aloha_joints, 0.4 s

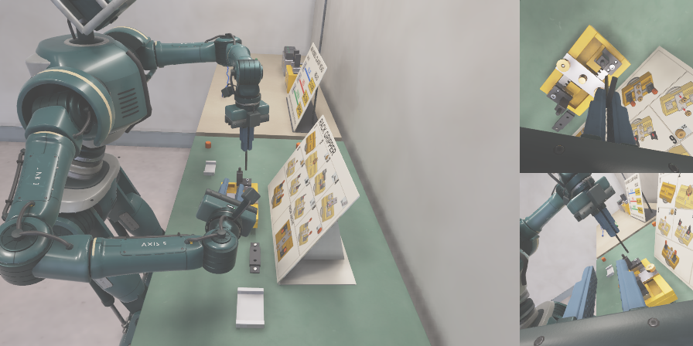R joints 15 71 -24 97 -19 73 -74, 400 -260 234, 6 100 -3, 93 -6 -37, 24. L joints 94 12 -86 92 -87 95 -160, 426 -17 212, 1 1 -100, 87 49 1, 4. Torso joints 421. Base. Camera 435 -957 705, 3 85 -53, 100 -1 5
[1.635, 0.201, -1.509, 1.607, -1.514, 1.657, -2.794, 0.04, 0.254, 1.247, -0.415, 1.685, -0.329, 1.273, -1.290, 0.22, 0.421, 0.000, 0.000, 0.000]

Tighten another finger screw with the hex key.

[1.681, -0.017, -1.490, 1.470, -1.481, 1.677, -2.482, 0.00, 0.254, 1.246, -0.415, 1.685, -0.329, 1.273, -1.290, 0.22, 0.421, 0.000, 0.000, 0.000]
